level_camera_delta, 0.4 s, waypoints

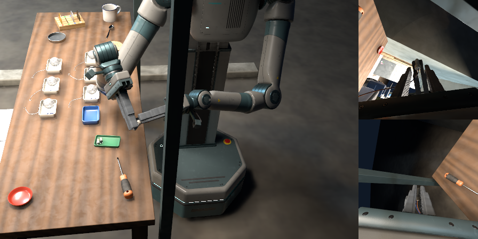R -95 884 950, 40 58 -71, -40 81 43, 11. L -75 880 976, -81 -9 -58, 39 -82 -42, 40. Camera 1148, 4 67 75, 100 -6 0

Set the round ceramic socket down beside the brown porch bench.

R498500497500500500489 L539498528
